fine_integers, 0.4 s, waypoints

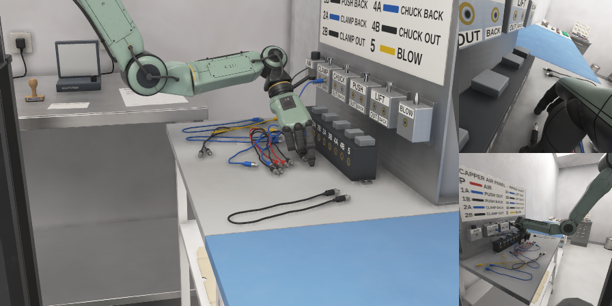R 654 -31 19, 24 -3 -97, -9 -100 1, 45, tips 18 10 148, 20 94 150, 8 54 76, -13 52 67. Base. Camera 219 -1326 477, 17 93 -32, 98 -18 -1
65388,-3132,1888,30915,-1374,3868,4461,1823,1011,14783,2018,9380,15020,823,5385,7572,-1342,5204,6725,0,0,0

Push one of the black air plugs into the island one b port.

65425,-3396,880,30584,-1391,3718,2654,1961,1846,14867,2014,9414,15027,821,5387,7561,-1340,5200,6765,-2,0,0
